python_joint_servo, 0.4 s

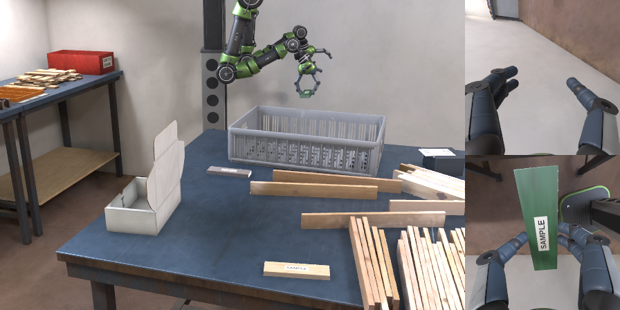R joints -2 -24 142 -11 -78 -170, 358 -241 177, 3 -5 -100, -98 19 -4, 42, tips 0 -30 145, 12 29 147, -12 29 147. L joints 8 -12 135 0 -105 -10, 497 269 231, 85 2 -53, -53 5 -85, 78, tips 0 48 145, 12 -47 147, -12 -47 147. Torso joints 684. Base. Camera 152 -2647 717, -6 94 -34, 100 6 -1
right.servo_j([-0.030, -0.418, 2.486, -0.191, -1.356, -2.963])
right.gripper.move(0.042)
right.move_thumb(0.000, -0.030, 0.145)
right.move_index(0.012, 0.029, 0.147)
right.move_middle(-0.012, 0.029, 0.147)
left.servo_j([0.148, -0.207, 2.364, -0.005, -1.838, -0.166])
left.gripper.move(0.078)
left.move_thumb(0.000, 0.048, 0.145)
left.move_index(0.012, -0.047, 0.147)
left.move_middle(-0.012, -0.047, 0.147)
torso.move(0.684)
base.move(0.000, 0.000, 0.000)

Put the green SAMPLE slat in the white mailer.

right.servo_j([-0.031, -0.416, 2.485, -0.192, -1.357, -2.962])
right.gripper.move(0.027)
right.move_thumb(0.000, -0.017, 0.142)
right.move_index(0.012, 0.018, 0.144)
right.move_middle(-0.012, 0.018, 0.144)
left.servo_j([0.148, -0.205, 2.362, -0.004, -1.838, -0.167])
left.move_thumb(0.000, 0.048, 0.146)
base.move(-0.123, 0.030, -0.011)
